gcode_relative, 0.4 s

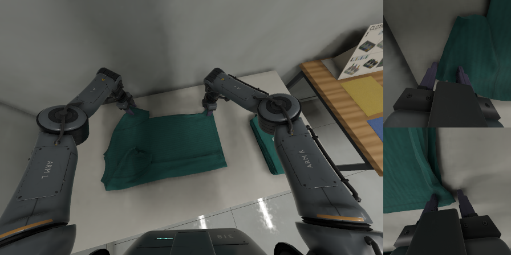R 610 -115 16, -1 4 -100, 98 18 0, 50. L 631 365 15, -1 -3 -100, -99 14 0, 48. Base. Camera 216 -2 735, 36 -1 -93, -3 -100 0

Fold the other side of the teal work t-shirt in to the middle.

T1 G91 G1 X0.0 Y0.2 Z-1.6 A0.0 B0.0 C0.0 S37.7
T2 G91 G1 X-0.1 Y0.0 Z-2.4 A0.0 B0.0 C0.0 S38.0
